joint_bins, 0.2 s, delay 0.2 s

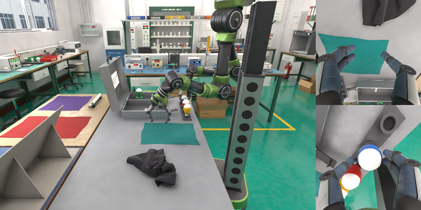R joints -21 -26 124 26 -66 139, 316 -84 88, -1 1 -100, -53 -85 0, 67, tips 0 -43 146, 12 42 147, -12 42 147. L joints 46 -8 122 20 -78 151, 372 462 164, 2 0 -100, 97 25 2, 60, tips 0 39 146, 12 -38 147, -12 -38 147. Torso joints 715. Base. Camera 119 1344 634, 26 -88 -39, -96 -28 -1

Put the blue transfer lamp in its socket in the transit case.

128 128 128 128 128 128 117 128 134 128 128 121 128 128 122 128 128 128 128 128 128 128 121 128 128 128 128 128 128 128 128 128 128 128 128 128
